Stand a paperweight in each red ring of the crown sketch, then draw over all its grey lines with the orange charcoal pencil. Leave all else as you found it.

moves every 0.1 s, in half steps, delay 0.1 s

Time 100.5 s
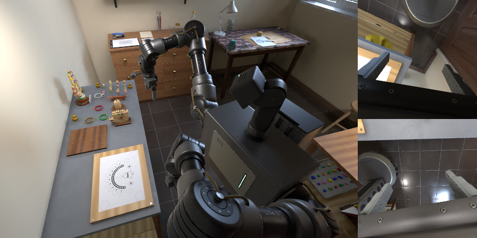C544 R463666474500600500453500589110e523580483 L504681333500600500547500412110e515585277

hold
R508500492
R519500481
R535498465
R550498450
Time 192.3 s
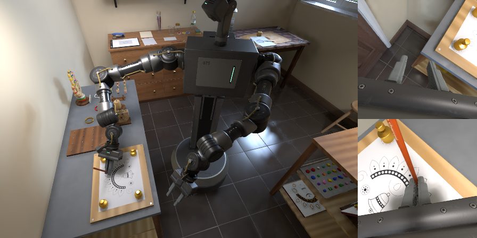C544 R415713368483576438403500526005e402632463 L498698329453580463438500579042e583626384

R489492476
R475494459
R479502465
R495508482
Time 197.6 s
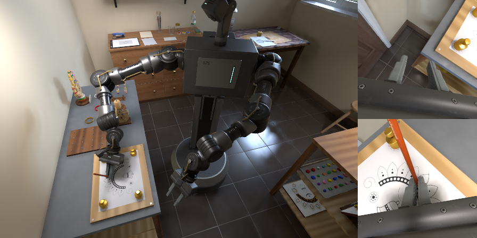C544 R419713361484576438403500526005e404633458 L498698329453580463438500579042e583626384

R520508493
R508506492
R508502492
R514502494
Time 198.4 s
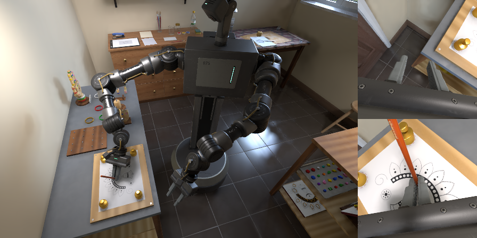C544 R426713359483576438403500526005e406635453 L498698329453580463438500579042e583626384

R508502512
R502502514
R498502514
R492502512
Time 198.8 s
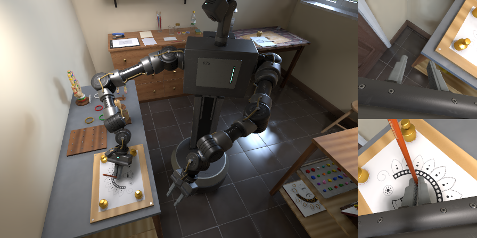C544 R428713361484576437403500526005e405635454 L498698329453580463438500579042e583626384

R488502508
R486498504
R488494500
R486492486
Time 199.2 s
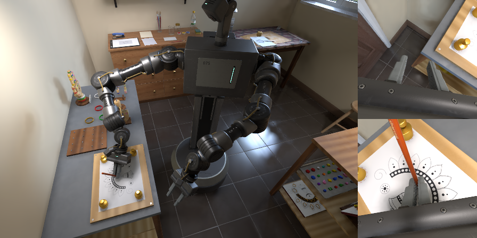C544 R426713363484577438403500526005e405635456 L498698329453580463438500579042e583626384

R483496477
R487502482
R494508496
R500506508
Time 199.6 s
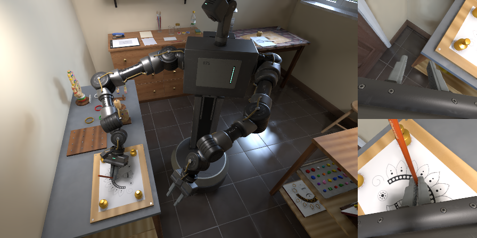C544 R423713360484577438403500526005e405635455 L498698329453580463438500579042e583626384

R504502514
R511502516
R516502513
R518502507
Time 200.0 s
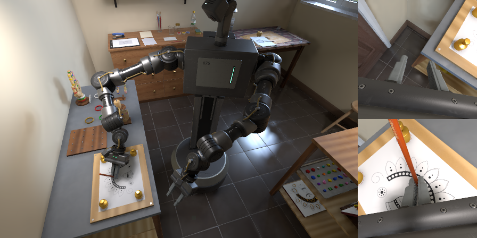C544 R424713362483576437403500526005e405635456 L498698329453580463438500579042e583626384

R518502503
R514502500
hold
hold
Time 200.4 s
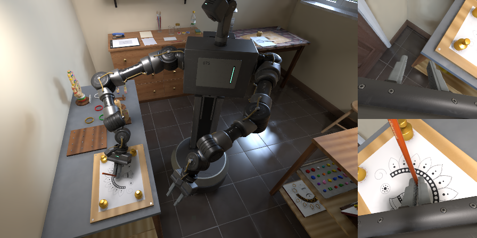C544 R427713363483576438403500526005e405635456 L498698329453580463438500579042e583626384

hold
R506498498
R512494494
R539492473
R566494454e530514437
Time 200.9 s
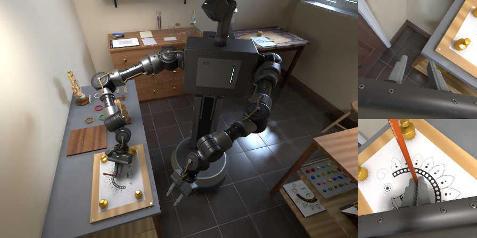C544 R430713361484577438403500526005e406636453 L498698329453580463438500579042e583626384

R584498441e541518419
R580500443
R553504464
R518506487
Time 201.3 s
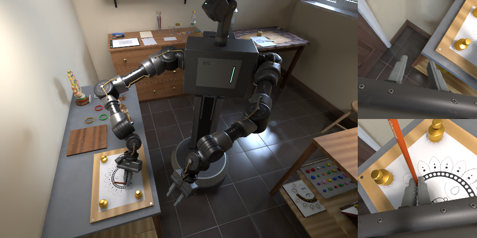C544 R444713351484577438403500526005e412639442 L498698329453580463438500579042e583626384

R492506504
R486502508
R486502510
R490502512
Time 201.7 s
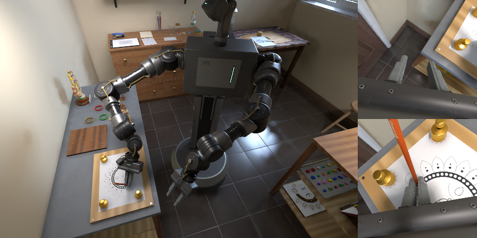C544 R443713351484576438403500526005e413640440 L498698329453580463438500579042e583626384

R495502516
R499502520
R503502520
R509502516
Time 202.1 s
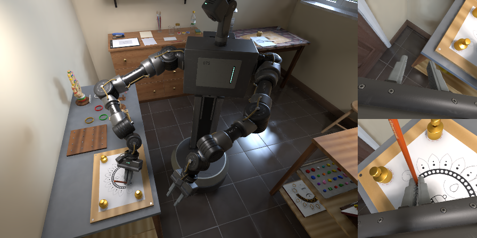C544 R442713355483576437403500526005e411639444 L498698329453580463438500579042e583626384

R512502512
R516502509
R518502503
R518502499
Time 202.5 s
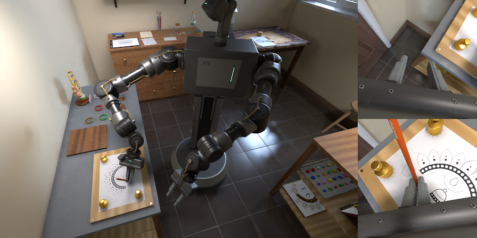C544 R444713356483576438403500526005e411639444 L498698329453580463438500579042e583626384

R516498497
R510494494
R493492476
R479494463
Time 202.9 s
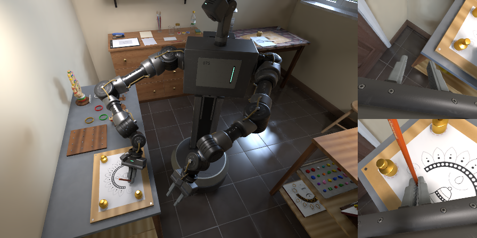C544 R446713355484577438403500526005e412640442 L498698329453580463438500579042e583626384

R483502469
R497508484
R510508496
R514502500
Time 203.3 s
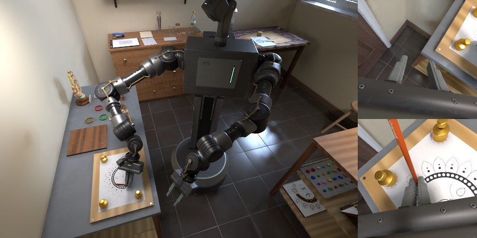C544 R444713350483577438403500526005e414640440 L498698329453580463438500579042e583626384

R518502503
R516502507e502496494
R514502512
R511502516
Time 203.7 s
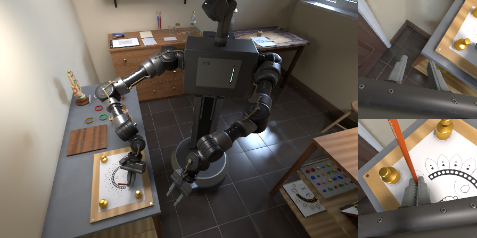C544 R447713351483576437403500526005e414640439 L498698329453580463438500579042e583626384

R507502518
R501502520
R495502518
R491502516
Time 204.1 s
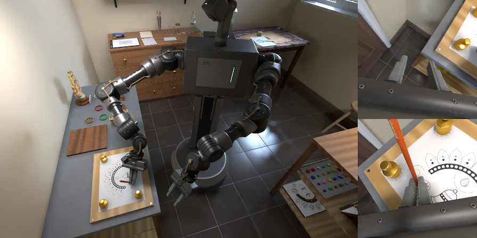C544 R448713355484576437403500526005e413640441 L498698329453580463438500579042e583626384

R486502510
R484502509
R484498505
R488494498
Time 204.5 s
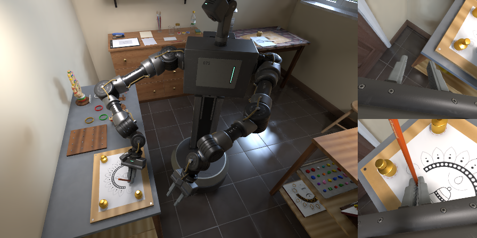C544 R446713356484577438403500526005e412640442 L498698329453580463438500579042e583626384

R493492470
R496494440
R497496420
R497498420
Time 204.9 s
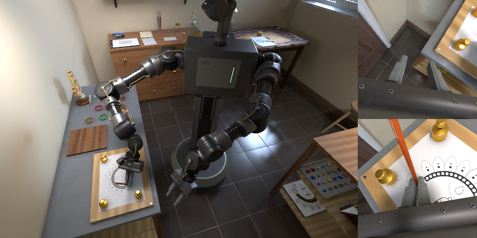C544 R444713349484577438403500526005e413640440 L498698329453580463438500579042e583626384

R500504448
R505508480
R510506498e506498492
R516502499
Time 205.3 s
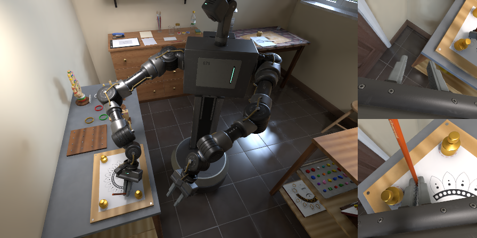C544 R444713340483577438403500526005e418641433 L498698329453580463438500579042e583626384

R520502501
R520502505
R516502511
R513502516
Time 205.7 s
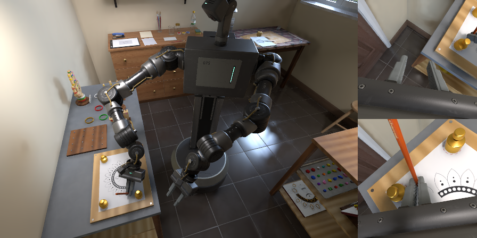C544 R447713341483576438403500526005e419641432 L498698329453580463438500579042e583626384

R507502520
R503502520
R497502520
R493502518
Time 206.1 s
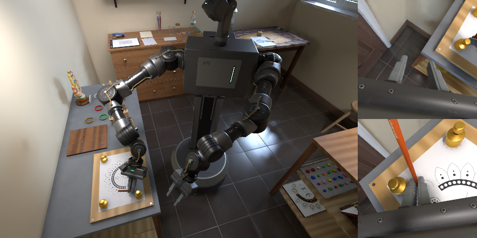C544 R448713344484576437403500526005e418641434 L498698329453580463438500579042e583626384

R488502512
R484500509
R486498504
R490494500
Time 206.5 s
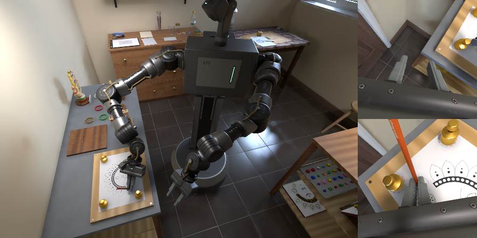C544 R446713347484577438403500526005e416641436 L498698329453580463438500579042e583626384

R498492486
R503494474
R503502478
R498508490
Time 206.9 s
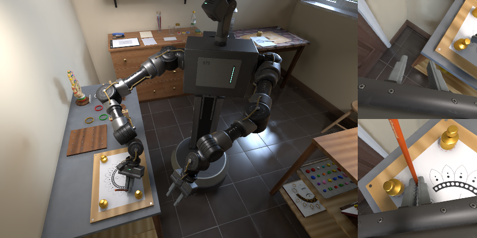C544 R446713343484577438403500526005e417641434 L498698329453580463438500579042e583626384

R490508500
R488504502
R488502508
R492502510
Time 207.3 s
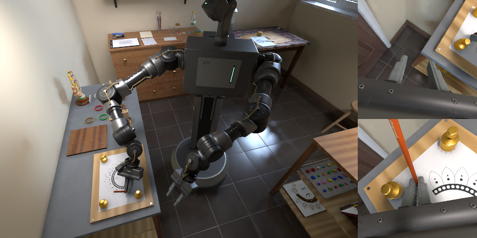C544 R444713343484576438403500526005e417641435 L498698329453580463438500579042e583626384

R496502514
R503502516
R508502514
R514502510
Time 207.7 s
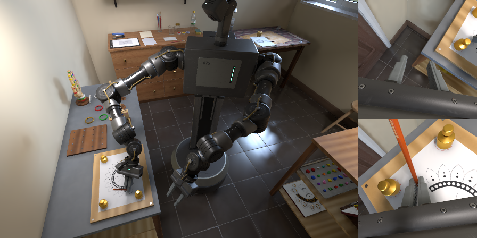C544 R444713346483576437403500526005e416641437 L498698329453580463438500579042e583626384

R516502503
R518502501
R514502500
hold
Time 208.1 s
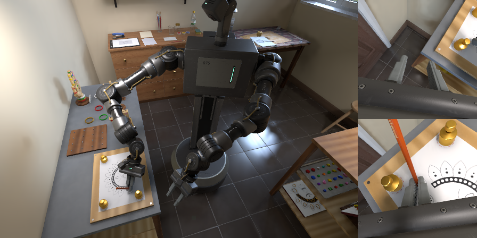C544 R446713346483576438403500526005e416641436 L498698329453580463438500579042e583626384

hold
R504502498
hold
R506500498
R506494496e502492492
R501492484
R487494464
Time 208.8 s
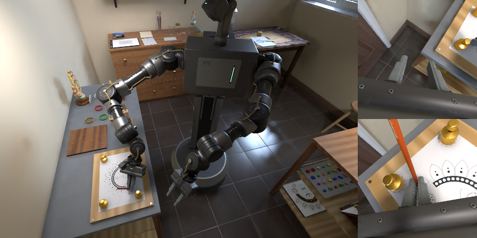C544 R447713346484577438403500526005e417641435 L498698329453580463438500579042e583626384

R481500463
R483504477
R490506494
R490504504
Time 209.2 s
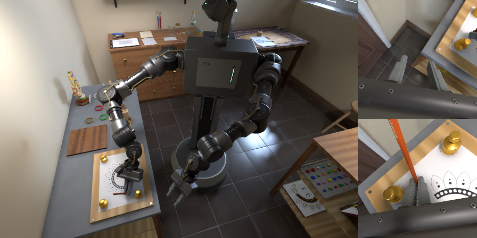C544 R444713340484577438403500526005e418641433 L498698329453580463438500579042e583626384

R486502508
R486502510
R488502514
R491502516
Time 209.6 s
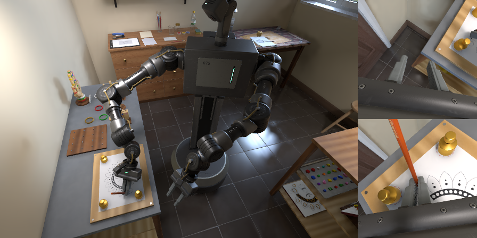C544 R442713342484576438403500526005e416640435 L498698329453580463438500579042e583626384

R495502518
R499502520
R503500518
R502496514
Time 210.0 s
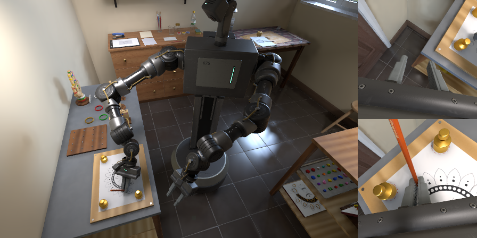C544 R441713345484576437403500526005e415640437 L498698329453580463438500579042e583626384

R496492496
R481494473
R468496453e513492476
R464500447
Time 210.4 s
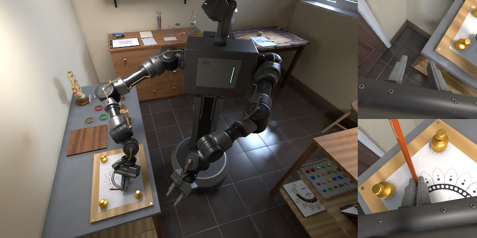C544 R440713344484577438403500526005e415640437 L498698329453580463438500579042e583626384

R471500459
R489506480
R502506500
R512504512
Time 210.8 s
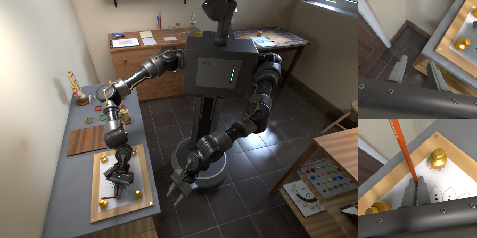C544 R434713336484577438403500526005e417639433 L498698329453580463438500579042e583626384

R517502517
R517502519
R513502522
R509502524
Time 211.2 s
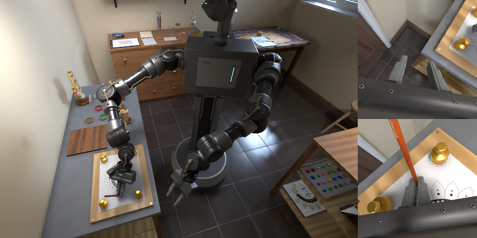C544 R437713339483576437403500526005e416640435 L498698329453580463438500579042e583626384

R505502524
R503502524
R499502524
R499502522
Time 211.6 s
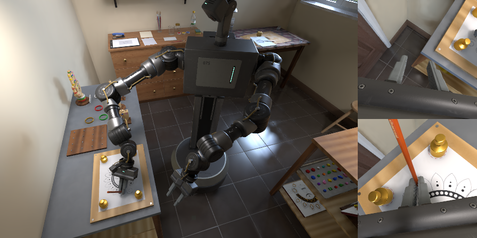C544 R438713344484576437403500526005e414640438 L498698329453580463438500579042e583626384

R499500518
R500496514
R493492484
R486492438e525494457
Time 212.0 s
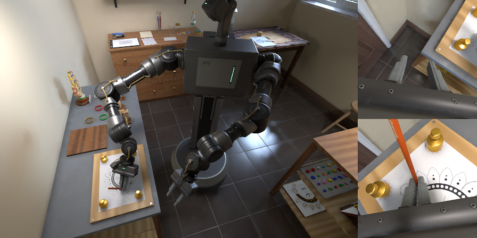C544 R438713347484577438403500526005e413640440 L498698329453580463438500579042e583626384

R481498425
R488506454
R490508492
R488504512
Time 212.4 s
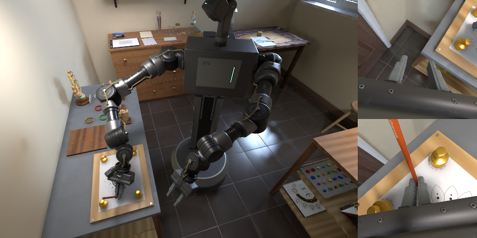C544 R435713336484577438403500526005e418639433 L498698328453580463438500579042e583626384

R485502521
R485502521
R489502520
R493502522
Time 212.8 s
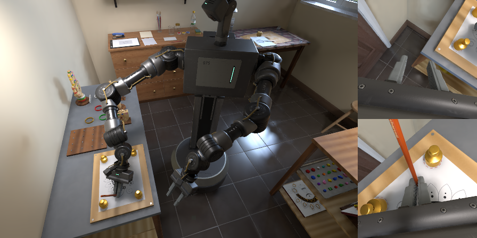C544 R432713339484576437403501526005e415639437 L498698329453580463438500579042e583626384

R495502526
R499502526
R503502524
R503502522
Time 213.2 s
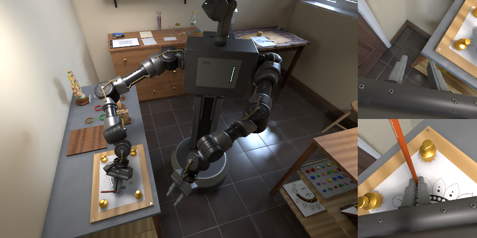C544 R432713343484576438403500526005e413639439 L498698329453580463438500579042e583626384

R501500518
R500496514
R486492488
R464492447
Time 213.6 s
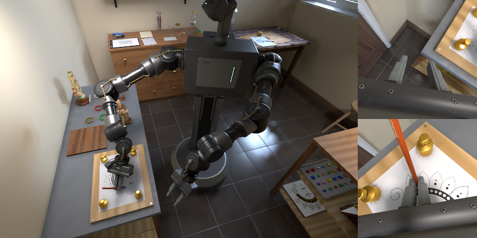C544 R432713347484577438403500526005e412638442 L498698329453580463438500579042e583626384

R460500435
R479508459
R500508490
R514502506e500496498
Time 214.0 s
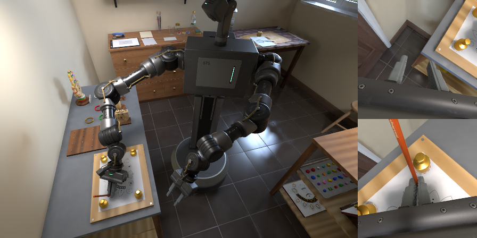C544 R426714338484577438403500526005e415639437 L498698329453580463438500579042e583626384

R518502511
R520502511
R518502513
R519502515
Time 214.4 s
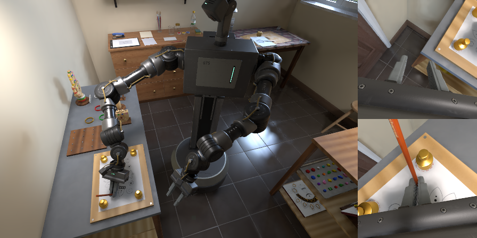C544 R429714339483576438403500526005e415638437 L498698329453580463438500579042e583626384

R515502518
R511502520
R507500518
R504494514
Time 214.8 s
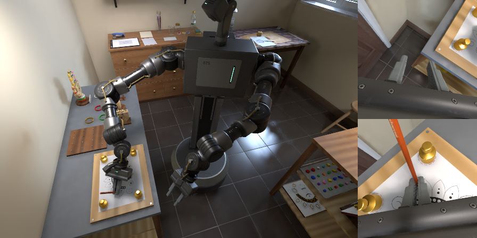C544 R431714342483576437403500526005e414639439 L498698329453580463438500579042e583626384

R492492494
R471494463
R464500455
R475506473
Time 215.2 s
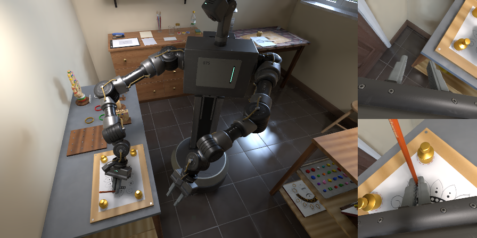C544 R430713341484577438403500526005e414638438 L498698329453580463438500579042e583626384

R490508498
R492504514
R491502522
R493502524
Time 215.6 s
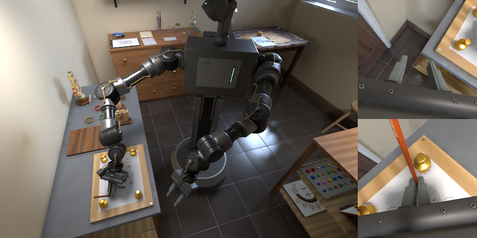C544 R426714339484576438403500526005e414639439 L498698329453580463438500579042e583626384

R497502524
R501502526
R503502526
R507502524
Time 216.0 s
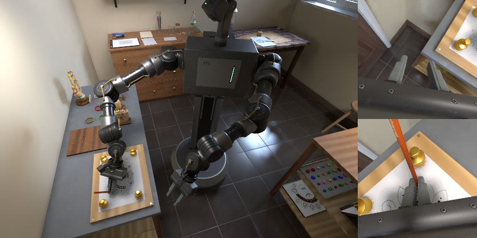C544 R425714343484576437403500526005e412638442 L498698329453580463438500579042e583626384

R509502522
R511502520
R507502516e496492504
hold
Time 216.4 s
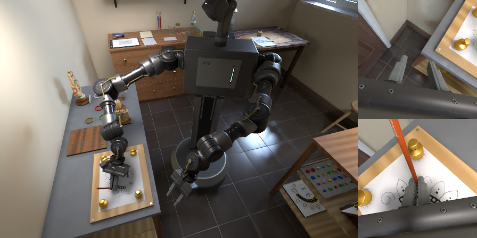C544 R427714347483576437403500526005e410638445 L498698329453580463438500579042e583626384

R502502504
hold
hold
R502498502
R496494500
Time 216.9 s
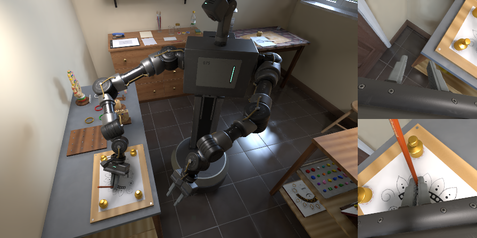C544 R427714349483576438403500526005e410637445 L498698329453580463438500579042e583626384

R467492477
R440496454
R451502458
R481508481
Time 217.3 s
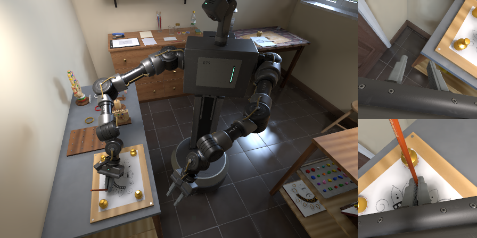C544 R420713343484577438403500526005e411637443 L498698329453580463438500579042e583626384

R508506498
R518502503
R522502505
R522502505
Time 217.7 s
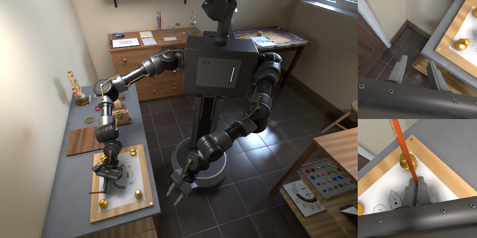C544 R421714343483576438403500526005e412638442 L498698329453580463438500579042e583626384

R520502507
R520502511
R519502515
R517502517
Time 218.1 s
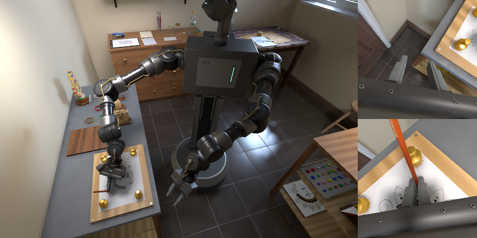C544 R425714344483576438403500526005e412638442 L498698329453580463438500579042e583626384

R510498514
R502494506
R475492485
R453494468
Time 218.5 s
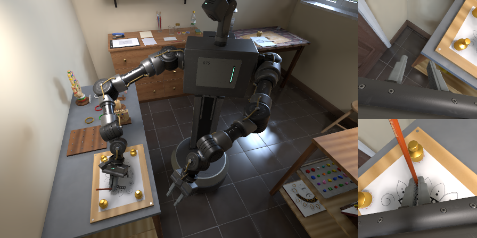C544 R424713345484577438403500526005e411637443 L498698329453580463438500579042e583626384

R459502473
R480508493
R494508510
R497502520
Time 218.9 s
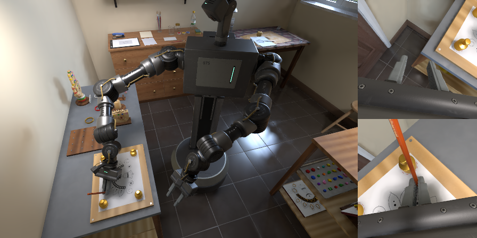C544 R419714342484576437403500526005e412638442 L498698329453580463438500579042e583626384

R499502526
R501502526e489490516
R505502524
R509502524
